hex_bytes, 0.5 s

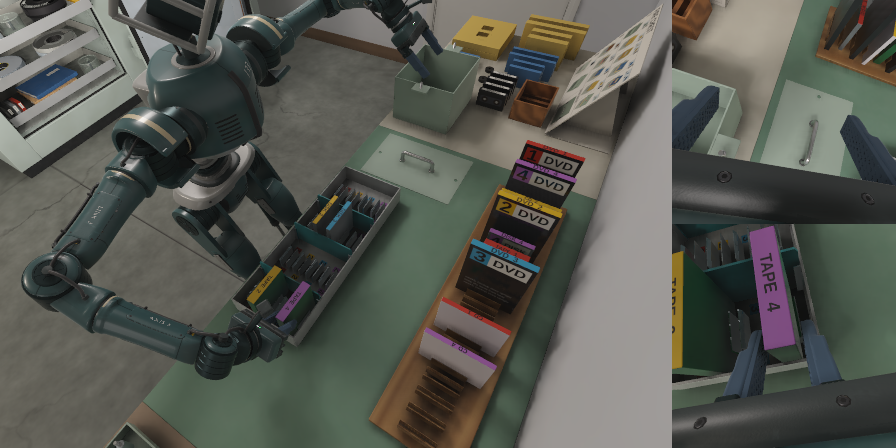R -170 806 355, 39 70 60, 84 0 -54, 31. L 216 599 997, 63 71 -30, -43 0 -90, 110. Base. Camera 892, -6 79 61, 100 7 0

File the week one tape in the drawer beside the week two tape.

81080668C7DC800827B74800800800800800800000800800800
